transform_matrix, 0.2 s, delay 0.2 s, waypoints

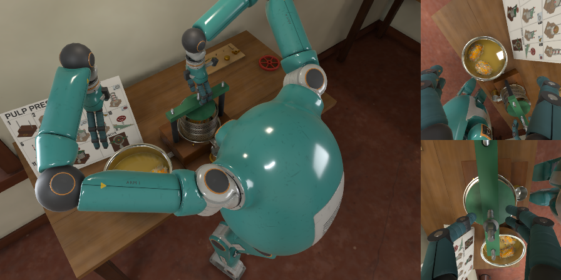R 357 -80 277, -2 -4 -100, -97 25 1, 51, tips 0 -35 145, 12 34 147, -12 34 147. L 440 247 376, 0 0 -100, 71 -70 0, 126, tips 0 88 137, 12 -87 139, -12 -87 139. Base. Camera -141 489 1104, 34 -44 -83, -78 -63 2
right matrix: -0.244 -0.969 -0.025 0.357 -0.969 0.245 -0.037 -0.080 0.042 0.015 -0.999 0.277; gripper: 0.051; thumb: 0.000 -0.035 0.145; index: 0.012 0.034 0.147; middle: -0.012 0.034 0.147
left matrix: 0.702 0.712 0.002 0.440 0.712 -0.702 0.004 0.247 0.004 -0.001 -1.000 0.376; gripper: 0.126; thumb: 0.000 0.088 0.137; index: 0.012 -0.087 0.139; middle: -0.012 -0.087 0.139
base: 0.000 0.000 0.000

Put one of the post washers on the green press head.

right matrix: -0.245 -0.969 -0.024 0.356 -0.969 0.245 -0.037 -0.080 0.041 0.015 -0.999 0.321; gripper: 0.052
left matrix: 0.702 0.712 -0.001 0.440 0.712 -0.702 0.011 0.247 0.007 -0.008 -1.000 0.376; thumb: 0.000 0.087 0.138; index: 0.012 -0.086 0.139; middle: -0.012 -0.086 0.138
